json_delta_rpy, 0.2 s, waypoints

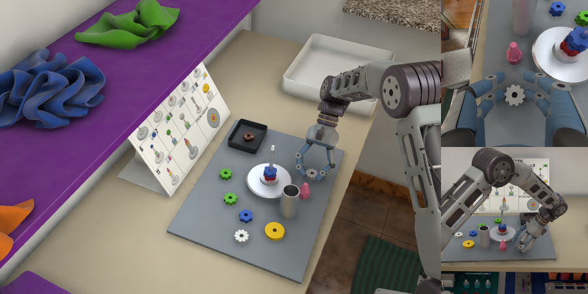R 570 -446 879, 15 59 -79, 97 -24 0, 29, tips 18 -23 146, 18 22 145, -18 25 146, -18 -25 146. Base. Camera 669 422 1821, 14 -69 -71, -98 -19 -1

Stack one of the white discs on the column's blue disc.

{"arm": {"position": {"x": 0.0, "y": 0.0, "z": 2.0}, "grip": 0.13, "thumb": {"thumb_x": 0.0, "thumb_y": 8.0, "thumb_z": -3.0}, "index": {"index_x": 0.0, "index_y": -13.0, "index_z": -4.0}, "middle": {"middle_x": 0.0, "middle_y": -16.0, "middle_z": -5.0}, "ring": {"ring_x": 0.0, "ring_y": 16.0, "ring_z": -5.0}}, "base": {"forward": 0.0, "left": 0.1, "turn_left": 0.0}}
